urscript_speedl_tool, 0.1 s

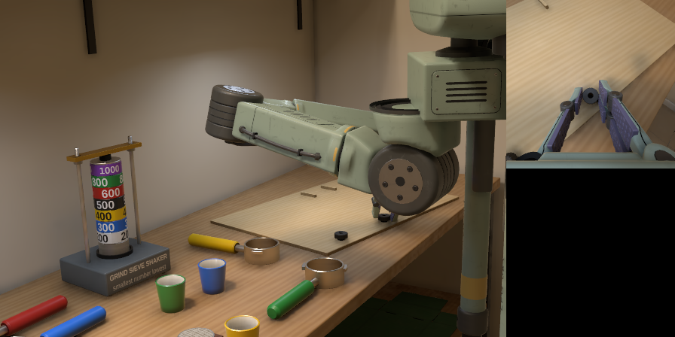R 276 472 1528, -6 80 60, 100 0 9, 27. Base. Camera 509, -1 23 97, 100 5 0

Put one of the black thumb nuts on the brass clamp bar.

speedl(in_tool([0.022, -0.007, -0.032, 0.00, 0.00, 0.00]), a=5)
rq_move(215)
set_base([0.000, 0.000, 0.00])
